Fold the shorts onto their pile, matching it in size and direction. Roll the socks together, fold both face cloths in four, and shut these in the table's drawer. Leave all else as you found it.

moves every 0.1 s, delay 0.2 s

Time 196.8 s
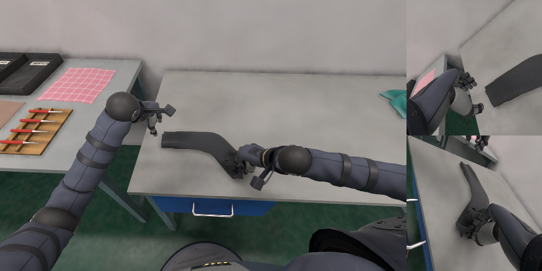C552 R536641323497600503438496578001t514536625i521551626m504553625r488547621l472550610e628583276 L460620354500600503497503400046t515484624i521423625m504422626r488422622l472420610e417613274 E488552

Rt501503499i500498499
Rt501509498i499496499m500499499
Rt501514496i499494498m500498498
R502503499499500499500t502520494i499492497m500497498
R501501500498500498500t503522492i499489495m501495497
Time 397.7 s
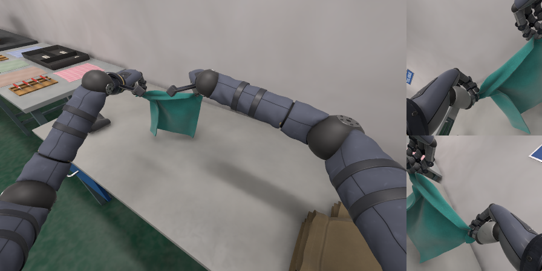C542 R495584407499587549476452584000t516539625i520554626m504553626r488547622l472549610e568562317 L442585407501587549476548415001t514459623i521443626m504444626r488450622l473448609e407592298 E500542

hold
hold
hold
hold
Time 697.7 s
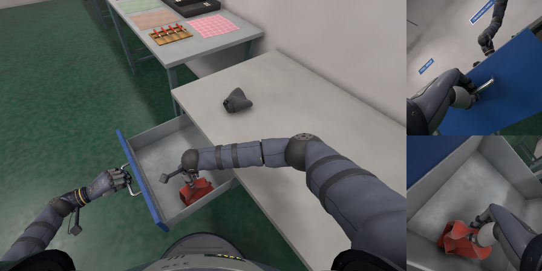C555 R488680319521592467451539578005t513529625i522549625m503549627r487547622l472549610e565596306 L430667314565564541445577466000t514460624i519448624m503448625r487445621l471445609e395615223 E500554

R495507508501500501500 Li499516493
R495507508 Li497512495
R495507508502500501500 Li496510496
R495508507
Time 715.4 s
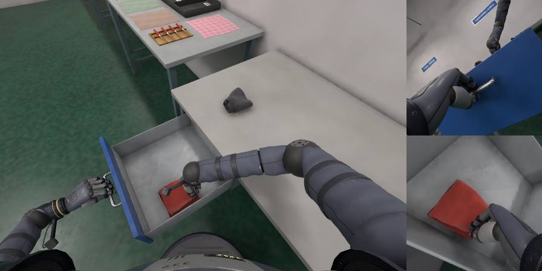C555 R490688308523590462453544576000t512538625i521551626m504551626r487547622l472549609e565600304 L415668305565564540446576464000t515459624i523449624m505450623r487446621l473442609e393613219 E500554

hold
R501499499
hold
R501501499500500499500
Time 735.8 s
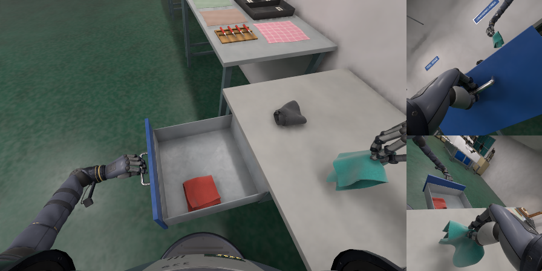C555 R610596304477596514418473551000t516535625i521551626m504550625r487547621l472549609e637549210 L442668326574564521439576480000t514459623i523450623m505451623r487447621l472441609e400620246 E500554

R504499494 L510494502501502500500e499498505 B500500507
R504500494500501500500 L509494502501503500500 B500500504
R504500494 L508494501 B501500502
R504500494500501501500 L507494501500501501500
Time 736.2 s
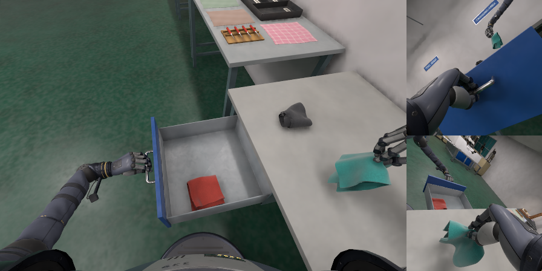C555 R611597302477596515419473552000t516535625i521551626m504550625r487547621l472549609e636548208 L447668328575564517438577484000t514459623i523450623m505451623r487447621l472442609e402620250 E500554

R503500495
R502500496 L503494501
R502499497
hold
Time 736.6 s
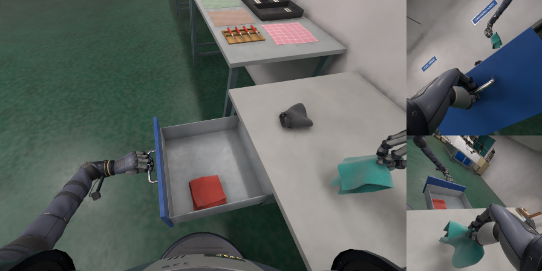C555 R612597301477596515420472553000t516535625i521551626m504550625r487547621l472549609e635548206 L449668329574565516437576484000t514459623i523450623m505451623r487448621l473442609e402620252 E500554

hold
hold
R495500503500502500500 L501499499
R487499508500503500500
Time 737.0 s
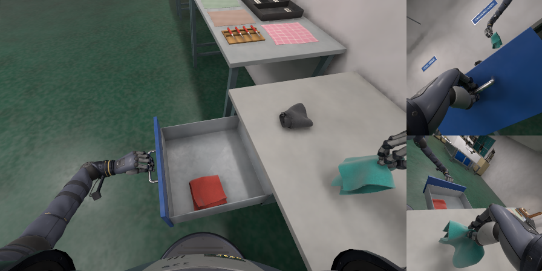C555 R613597300477596515420472553000t516535625i521551626m504550625r487547621l472549609e635548206 L449668329574565516437576484000t514459623i523450623m505451622r487448621l473442609e402620252 E500554

R480499513501505500500
R474499518501507501500 Lt506464479l500503499
R472498519501507501500
R472498519501507500500
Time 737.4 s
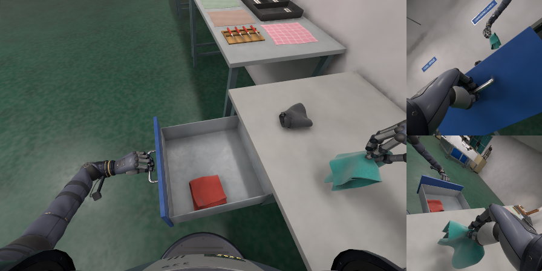C555 R606597305477596516423472558000t516535625i521551626m504550625r487547621l472549609e635548208 L449668329575565516437576485000t514458623i523450623m505451622r487448620l473442609e403621252 E500554

R472499519501508500500
R473499519501508501500
R473499519501508501500 Ll501502500
R472500519501507500500
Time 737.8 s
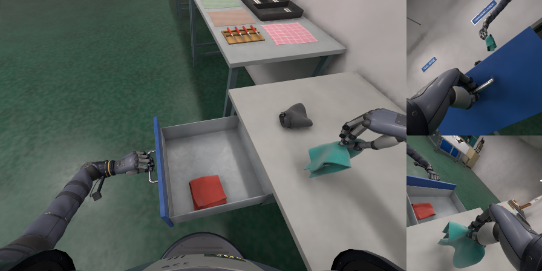C555 R593596315479596519431471566001t515535625i521551626m504550625r487547621l472549609e637547214 L449668329575565516437576485000t514458623i523450623m505451622r488448620l472442609e403621252 E500554

R472500519502507500500
R472499520501508501500 Ll501503499
R472499519501508501500
R472499519501507501500
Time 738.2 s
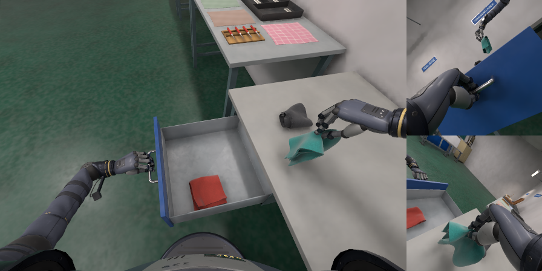C555 R580596324481595523439470573001t515535625i521551626m504550625r487547621l472549609e640546224 L449668329575565516437576485000t514458623i523450623m505451622r488448620l473442609e403621252 E500554

R473499520501506501500 Ll500503499
R473500520501506500500
R473500519501506500500
R472501519501505500500
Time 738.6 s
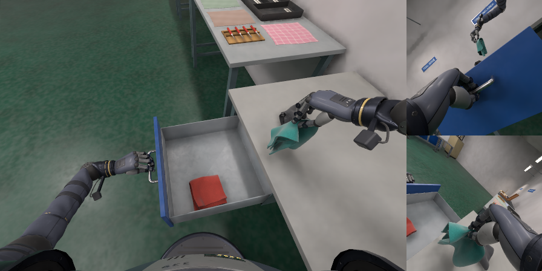C555 R569596332482595525446469578001t515535625i521551626m504551625r487547621l472549609e641551239 L449668329574565516437576485000t514458623i523450623m505451622r488448620l473442609e403621252 E500554

R472502519501505500500
R472502519501505501500
R473503519501505501500e486513539
R473504519501505500500
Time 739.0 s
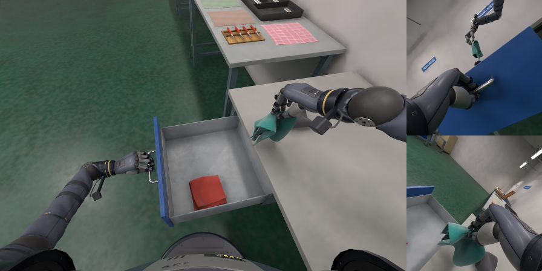C555 R556597341484595527452469582001t515535625i521551626m504551625r487547621l472549609e638558257 L449668329574565516437576485000t514458623i523450623m505451622r488448620l472442609e403621252 E500554

R473504519502504500500
R473504519501504500500 Ll501503499
R473504520501505500500
R473505520501505500500
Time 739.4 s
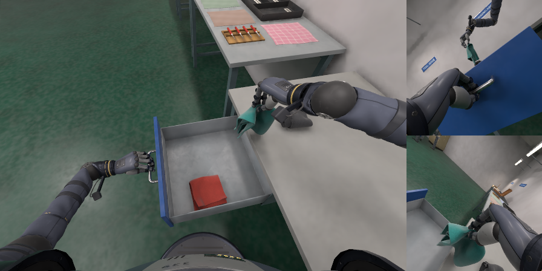C555 R543599351485594529458467585001t514535625i521551626m504551625r487547621l472549609e631565274 L449668329575565516437576485000t514458623i523450623m505451622r488448620l472442609e403621252 E500554

R474506520501505500500
R475506521501505501500
R475506522501505501500 Lt506465480
R476506522501504500500e472507524
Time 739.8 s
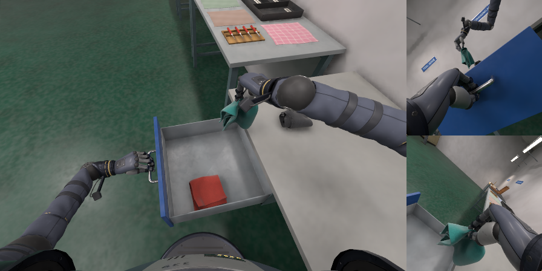C555 R530602361488594531465467587001t514535625i521551626m504551625r487547621l472549609e620572288 L449668329574565516437576485000t514458623i523450623m505451622r488448620l473442609e403621252 E500554

R476507522501503500500e472505522
R476507522502503500500e472507519
R477508522502503500500
R478509523501503501500
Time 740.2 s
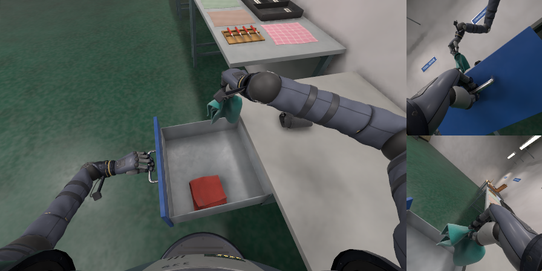C555 R521605370489594532470466589001t514535625i521551626m504551625r487547621l472549609e607575299 L449668329575565516437576485000t514458623i523450623m505451622r488448620l473442609e403621252 E500554

R478511523501503501500
R479512522502503500500 Li496516492
R480513522501503500500
R481514523501503501500
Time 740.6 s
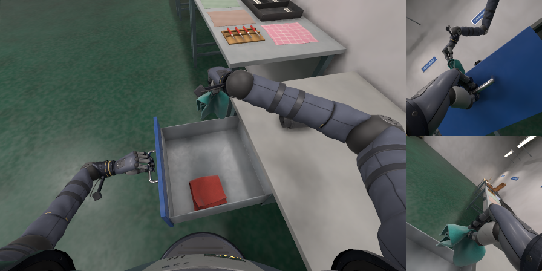C555 R509610383490593534474464590001t514535625i521551626m504551625r487547621l472549609e594579306 L449668329575565516437576485000t514458623i523450623m505451622r488448620l473442609e403621252 E500554

R483516524502503501500e473504508 Li497516491
R486517525502503500500
R489518526
R491521524
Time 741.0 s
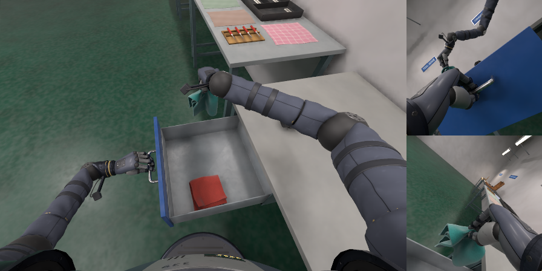C555 R501617394492593536479463590001t514535625i521551626m504551625r487547621l472549609e581582310 L449668329575565516437576485000t514458623i521450623m505451622r488448620l472442609e403621252 E500554

R495524519 Ll501502499
R497528513
R499532506 Li499517491
R501533499
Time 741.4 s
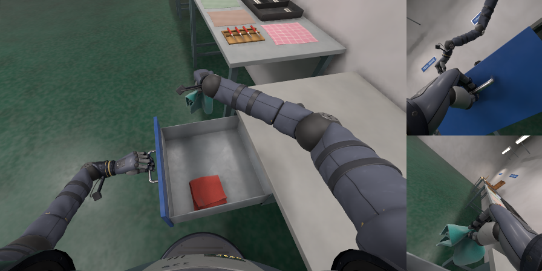C555 R497627404492593536479463591001t514535625i521551626m504551625r487547621l472549609e569584312 L449668329574565516437576485000t514458623i521450623m505451622r488448620l472442609e403621252 E500554

R502533495e495514493
R503533492e497514493
R504530485
R505526480
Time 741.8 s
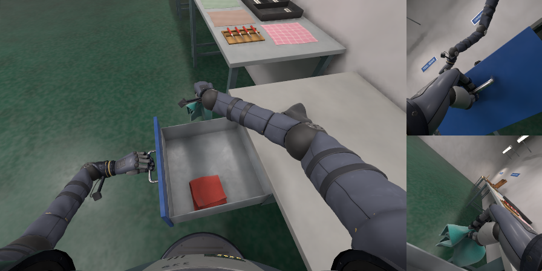C555 R497641404492593537479463590001t514535625i521551626m504551625r487547621l472549609e565590310 L449668329574565516437576485000t513458623i520450623m505451622r488448620l472441609e403621252 E500554

R505518482 Ll500502500
R504511487500501501500
R502505493
hold
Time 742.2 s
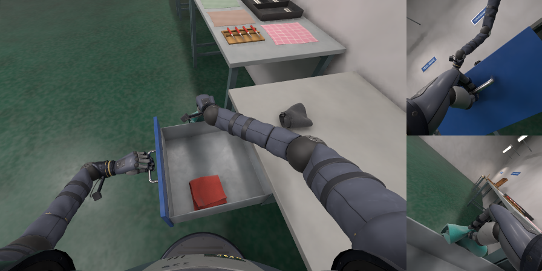C555 R498653396492593537480462590001t514535625i521551626m504551625r487547621l472549609e567597305 L449668329574565516437576485000t513458623i520450623m505451622r488449620l472441609e403621252 E500554

hold
hold
R500499499
R499499499
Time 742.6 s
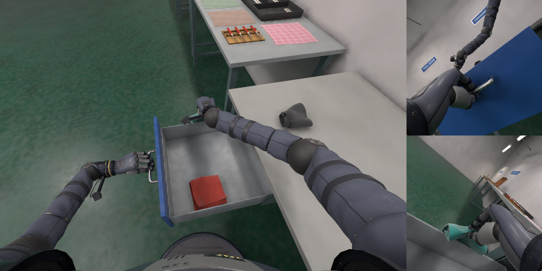C555 R499654395492593537480462590001t514535625i521551626m504551625r487547621l472549609e568599304 L449668329575565516437576485000t513458623i520450623m505451622r488449620l472441609e403621252 E500554

hold
R500499500 Lr500501500l500503499
hold
hold
R502500496
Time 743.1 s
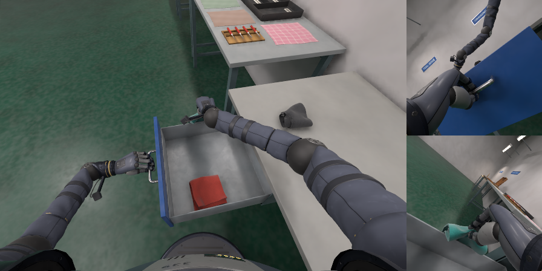C555 R498654395492593537480462591001t514535625i521551626m504551625r487547621l472549609e568599304 L449668329575565516437576485000t513458623i520450623m505451622r487448621l472442609e403621252 E500554

R503501492
R504504488
R503506486
R504507485500500499500
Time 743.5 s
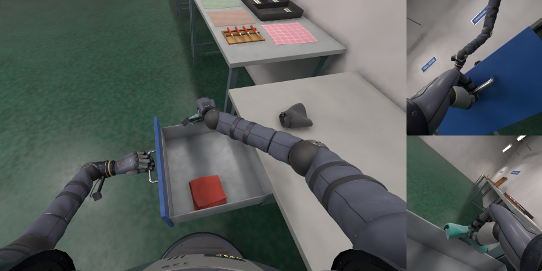C555 R499654393492593537480462591001t514535625i521551626m504551625r487547621l472549609e569600304 L449668329575565516437576485000t513458623i520450623m505451622r487448621l471442609e403621252 E500554

R504508485e509503496
R503509487499500500500e507503496
R503510488
R503512488499500500500
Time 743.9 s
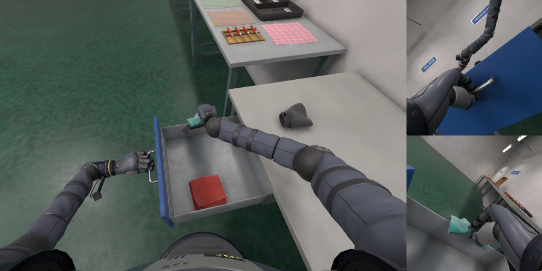C555 R500658387492593537480463591001t514535625i521551626m504551625r487547621l472549609e573602301 L449668329575565516437576485000t513458623i520450623m505451622r487448621l471442609e403621252 E500554

R503512489498500500500
R503513490
R503513490499500499500
R503512490499500499500
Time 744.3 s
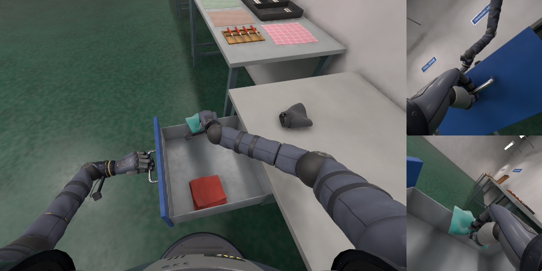C555 R502663382492594534480465591001t514535625i521551626m504551625r487547621l472549609e574605298 L449668329575565516437576485000t513458623i520450623m505451622r487448621l471442609e403621252 E500554

R502512489498500500500
R503513489
R503512489499500500500 Lt506465481r500502499l500503500
R503512488498500500500
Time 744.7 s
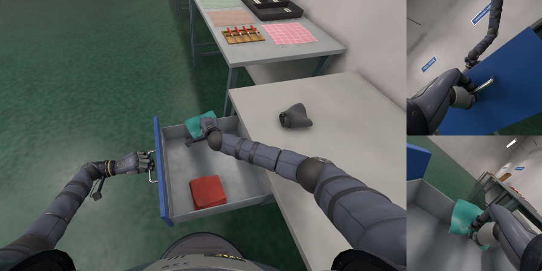C555 R503669377493594533480467592001t514535625i521551626m504551625r487547621l472549609e575608296 L449668329575565516437576485000t513458623i520450623m505451622r487448621l471442609e403621252 E500554

R503511489498500499500e503501497
R503511489498500499500 Ll500504499
R503510489
R502509490499500500500
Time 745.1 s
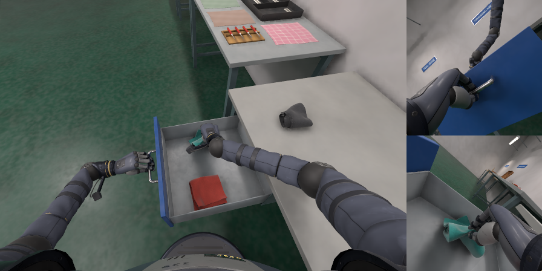C555 R504675373494595530479469593001t514535625i521551626m504551625r487547621l472549609e576610293 L449668329574565516437576485000t513458623i520450623m505451622r487449621l471442610e403621252 E500554

R501505494499500500500
R501502497
hold
hold
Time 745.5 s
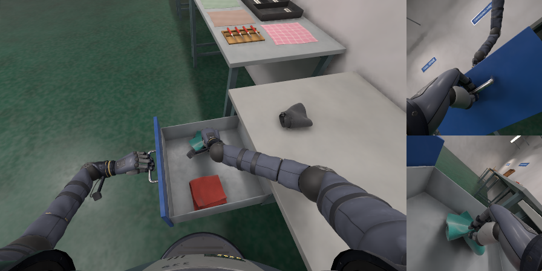C555 R504678369494596529479471593001t514535625i521551626m504551625r487547621l472549609e577611291 L449668329574565516437576485000t513458623i520450623m505451622r487449621l471442609e403621252 E500554

hold
Re501496504
Re501490510
R500499500e501486514
Re501484515
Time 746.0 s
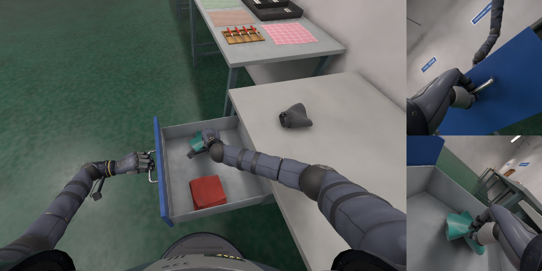C555 R505678369494596528479471593001t514535625i521550626m504551625r487547621l472549609e577611292 L449668329575565516437576485000t513458623i520450623m505451622r487449621l471442609e403621252 E500554

Re500485514
hold
hold
R501500499
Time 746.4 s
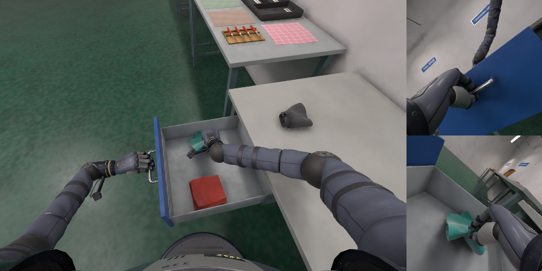C555 R505678369494596529479471593001t514535625i521550626m504551625r487547621l472549609e577604298 L449668329575565516437576485000t513458623i520450623m505451622r487449621l471442609e403621252 E500554

R501501497
R501502495 Lt505466481i500517491r500501500l501505499
R502503492499500500500
R503505490e503500499
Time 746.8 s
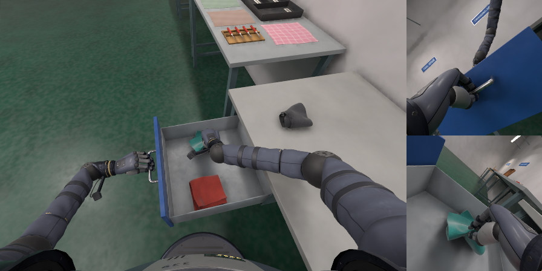C555 R505679368494596528479471593001t514535625i521550626m504551625r487547621l472549609e578604298 L449668329575565516437576485000t513458623i520450623m505451622r487449621l471442609e403621252 E500554

R503506490499500500500
R502505490
R501506489499500500500
R502506489499500500500
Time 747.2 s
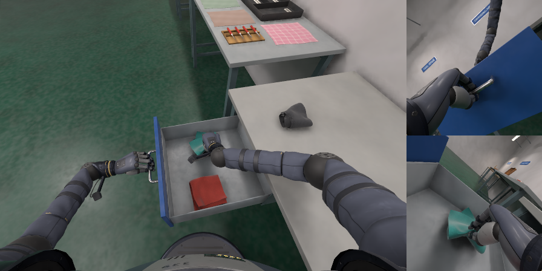C555 R506681364494596527479472594001t514535625i521550626m504551625r487547621l472549609e579605297 L449668329574565516437576485000t513458623i520451623m505451622r487449621l471442610e403621252 E500554

R503506490499500500500 Li499516492
R503507490499500500500
R502507490499500500500 Li499515492l501505499
R502506490499500499500 Lt504466481i498514493
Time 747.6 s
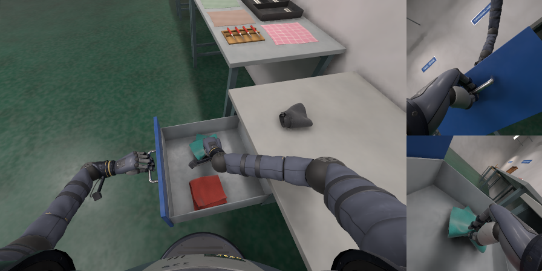C555 R506684360494596526479473594001t514535625i521550626m504551625r487547621l472549609e580606295 L449668329574565516437576485000t513458623i521451623m505451622r487449621l471443610e403621252 E500554

R503506490499500499500
R503507490499500500500 Ll500506498
R502507491499500500500
R502507491499500500500 Ll501506498
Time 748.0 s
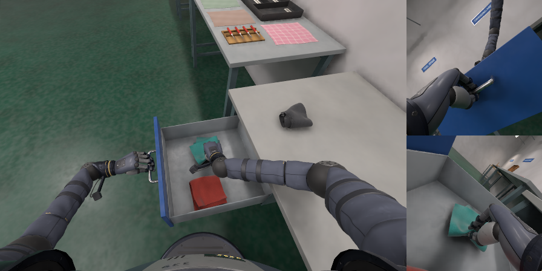C555 R508687355495597524479475595001t514535625i521550626m504551625r487547621l472549609e581608293 L449668329574565516437576485000t513458623i522450623m505451622r487449621l471443610e403621252 E500554

R502507490498500500500 Li498513493
R502507491e501500499
R502505493
R501503495
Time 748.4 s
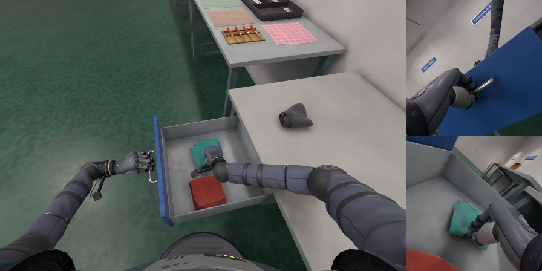C555 R508690351495597522479477595001t514535625i521550626m504551625r487547621l472549609e582610291 L449668329574565516437576485000t513458623i522451623m505451622r487449621l471443610e403621252 E500554

R501503496
hold
Li498513494
Ll502506498
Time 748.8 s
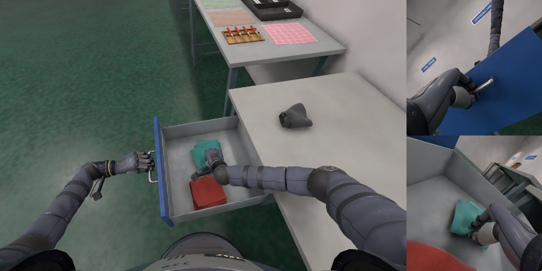C555 R509692350495597522479477595001t514535625i521550626m504551625r487547621l472549609e582610291 L449668329574565516437576485000t513458623i522451623m505451622r487449621l471443610e403621252 E500554

Rt503521493 Li498514493
R501500498t503514495i500496498m501500499r500505501l499505500 Li499517491
R502500496t502501498i500508500m500509500r500512501l499510501 Lt504466482i499515492
R502500495t501492499i500516500m500514500r500515500l500516500 Li497511495
R502499495499500500500t501490500i499511498m500514500r500516500l500513500 Li498513494
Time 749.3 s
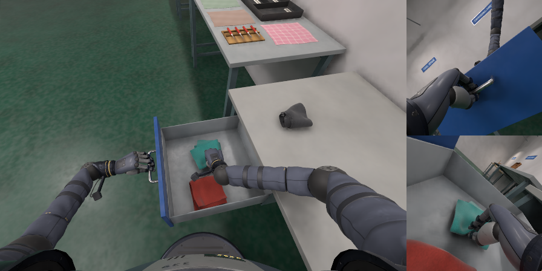C555 R509692349495597522479477595001t514535625i521550626m504552625r487548622l472550609e582610290 L449668329574565516437576485000t514458623i523451623m505451622r487449621l472443610e403621252 E500554

R502498495498500499500i500514498m500512500r500509500l501507499 Li499515492
R501496495i500508499m500505500r500505500l501506499
R501495496498500500500t500499500i500503501m500501500 Li499517491m500505498
R501493498497500500500m500498500l500503500
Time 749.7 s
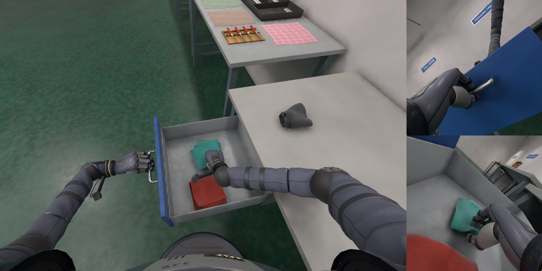C555 R509692347496598521479479595024t515527624i521565624m504567625r487566622l472566610e584610290 L449668329575565516437576485000t513458623i520450624m505451622r487449621l471443610e403621252 E500554

R500489499497500499500i500498501 Lt504466481i499515492
R500485500496500499500 Li498513493
R499478503494500499500e505483514
R499472507492500498500 Li499516492
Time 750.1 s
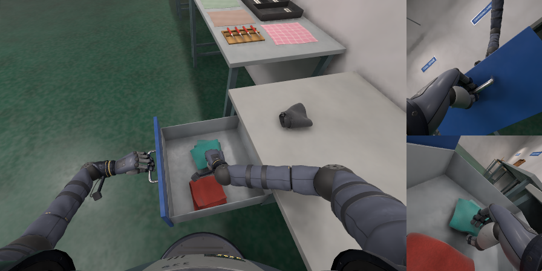C555 R509689346496598518479482596027t515526624i521568625m504568625r487568622l472570609e585608291 L449668329574565516437576485000t513458623i522451623m504452623r487449621l471443610e403621252 E500554

R498467512490500497500
R497463517489500497500
R495462520489499498500 Li499515492
R494467521490500498500e490472521
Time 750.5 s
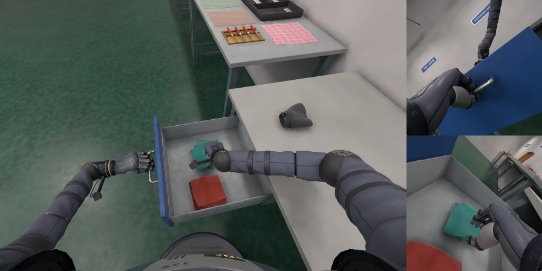C555 R509677349499600505479495598027t515526624i521568626m504567625r487568622l472570609e587600298 L449668329574565516437576485000t513458623i521451623m504452623r487449621l471443610e403621252 E500554

R497480513493500499500
Li499516492
hold
hold
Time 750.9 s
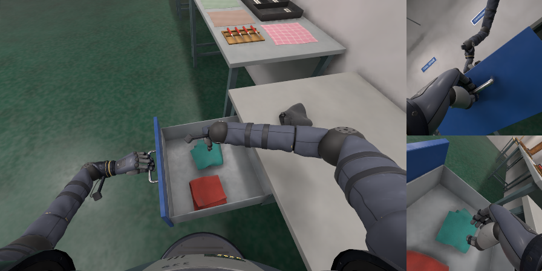C555 R507664356502600492478508597027t515526624i521568626m504567625r487568622l472570609e584589306 L449668329574565516437576485000t513458623i520451623m504452623r487449621l471443610e403621252 E500554

R498502503501499500500 Li498514493
R496504506501498500500
R494507508502497500500 Li498513493
R493510510503496501500 Li497511495
